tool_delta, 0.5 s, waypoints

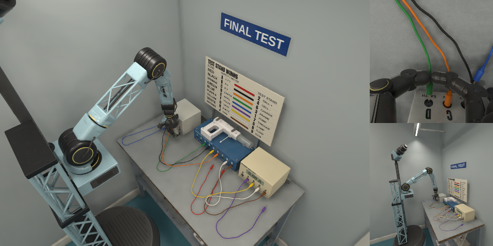R -141 1293 1233, 1 100 1, -64 0 77, 0, tips 0 -13 158, 30 120 160, 0 7 160, -30 119 161. Camera 1326, -3 69 72, 100 4 0

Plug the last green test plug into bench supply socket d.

R495500503500499500500t500506496i500500500m500491495r500500500
